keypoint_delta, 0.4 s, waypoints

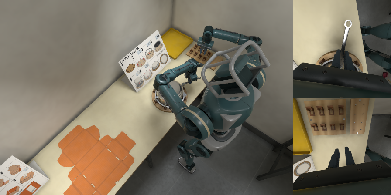R 359 1219 1054, 1 100 0, 87 -1 -50, 18. L 244 1281 833, 3 100 1, 31 0 -95, 12. Base. Camera 1381, -6 88 48, 100 6 0

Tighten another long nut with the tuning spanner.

R500500500 L511489511497499510502499486 B500500500
